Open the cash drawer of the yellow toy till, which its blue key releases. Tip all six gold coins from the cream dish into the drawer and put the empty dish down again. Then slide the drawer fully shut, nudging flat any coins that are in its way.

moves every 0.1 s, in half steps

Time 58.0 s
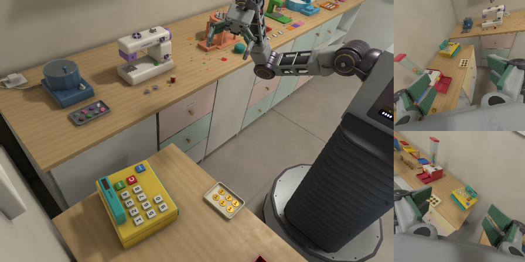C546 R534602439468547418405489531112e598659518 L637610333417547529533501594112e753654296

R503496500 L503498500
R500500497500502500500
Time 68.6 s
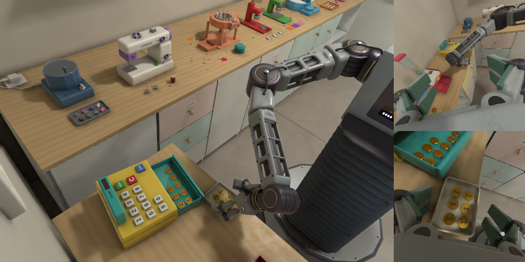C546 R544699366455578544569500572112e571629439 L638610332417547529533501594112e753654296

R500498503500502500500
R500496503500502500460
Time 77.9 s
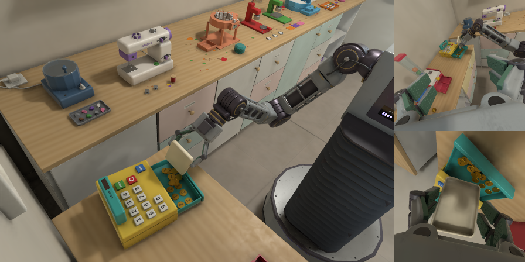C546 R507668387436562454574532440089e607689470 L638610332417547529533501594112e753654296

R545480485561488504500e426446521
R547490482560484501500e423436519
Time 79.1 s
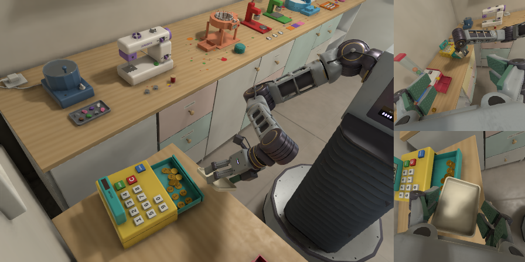C546 R536675372446583514582547534089e579661457 L638610332417547529533501594112e753654296

R526508484523486492500e459424488
R526508484523486492500e468430480
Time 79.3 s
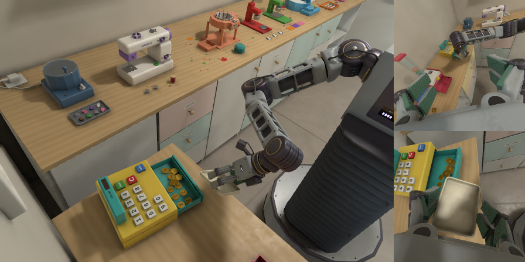C546 R539677369447583521580540544089e575653456 L638610332417547529533501594112e753654296

R526508484523486492500e477438474
R526508484521486491500e483444468
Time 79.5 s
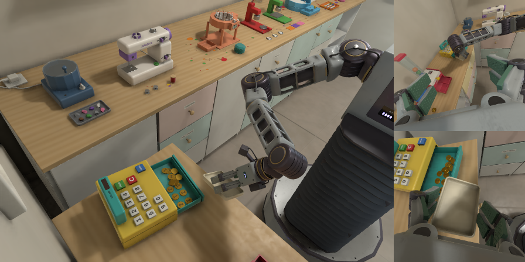C546 R542678368448582525579534551089e572646454 L638610332417547529533501594112e753654296

R530516479526482487500e489446457
R537528472537478482500e496444436
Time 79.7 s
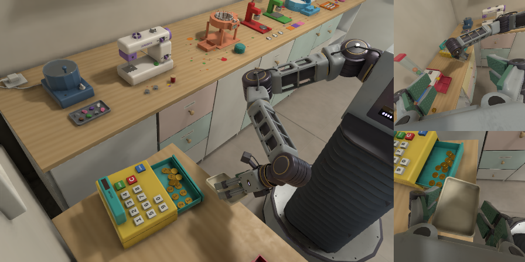C546 R544680366450582529577527558089e571640450 L638610332417547529533501594112e753654296

R539536469540476482500e504448422
R530544475532482483500e509462435
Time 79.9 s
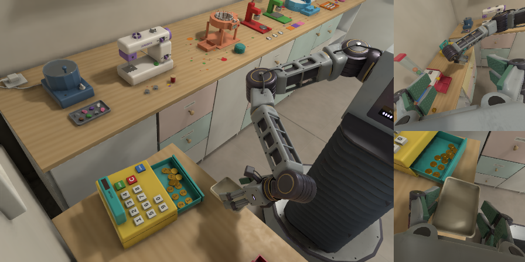C546 R549685362453579540572509569089e571635442 L638610332417547529533501594112e753654296

R516552484519488487500e510476448
R502550494510494493500e508486471
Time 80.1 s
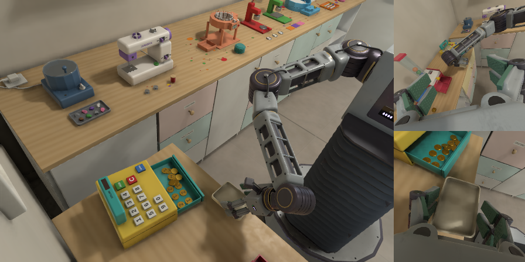C546 R550691361455578543570501571089e572632436 L638610332417547529533501594112e753654296

R494546501e506496482
R493534503e503502495
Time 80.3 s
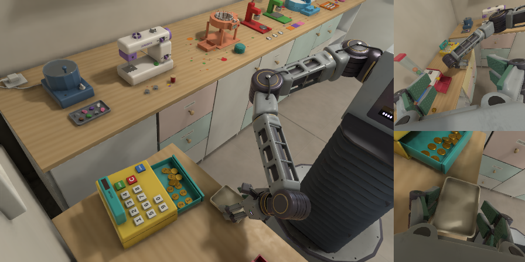C546 R549696361455578544570500572089e573631435 L638610332417547529533501594112e753654296

R494522501
R497512500
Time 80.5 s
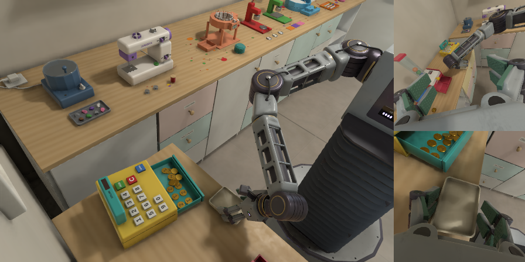C546 R548699361455578544570500572089e573631434 L638610332417547529533501594112e753654296

R499506502498500499523
hold
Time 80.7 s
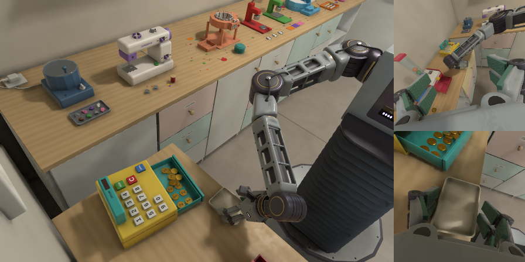C546 R548699361456578543570500572097e573632434 L638610332417547529533501594112e753654296

hold
hold
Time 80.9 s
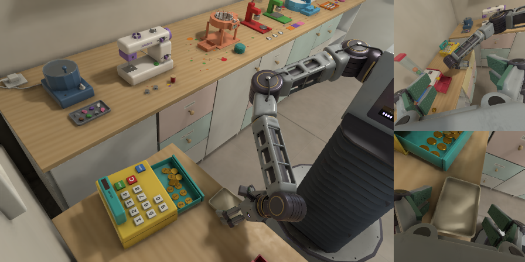C546 R548699361456578543570500572112e573632434 L638610332417547529533501594112e753654296

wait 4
R500498503
hold
R500498503
R500498503
hold
hold
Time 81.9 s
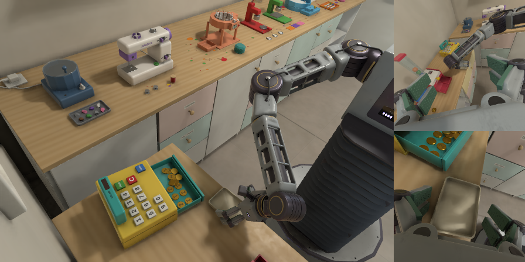C546 R548700361456578543570500572112e573632435 L638610332417547529533501594112e753654296

R503492500
R506484499
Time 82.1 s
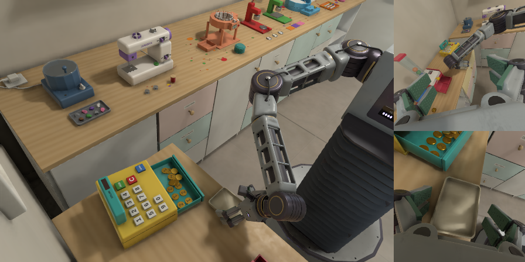C546 R548700361456578543570500572112e573632435 L638610332417547529533501594112e753654296

R508474496500498500500
R509466494e500480490
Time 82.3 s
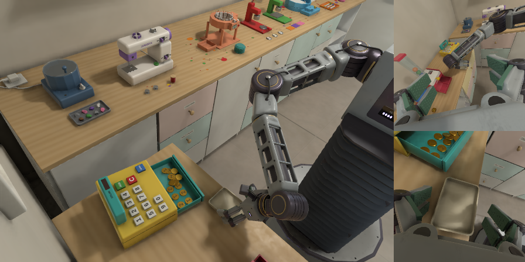C546 R549697360455578543569500572112e573631434 L638610332417547529533501594112e753654296

R508462499500492500500e494462498
R503462510500484500500e488460513
